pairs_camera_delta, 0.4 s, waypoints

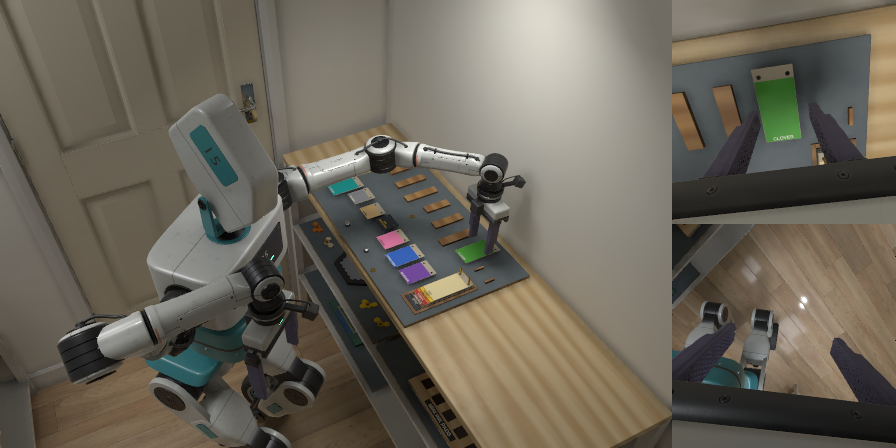R -118 286 1259, 4 73 68, -39 63 -67, 128. L 410 49 1760, 3 74 67, 42 60 -68, 65. Base. Camera 1308, -3 -73 -68

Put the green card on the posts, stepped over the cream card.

R: position x=-1 y=+0 z=-1 | L: position x=+12 y=+1 z=+21 rotation rx=+0.4 ry=+0.6 rz=+0.1 | base forward=+0 left=+0 turn_left=+0.0
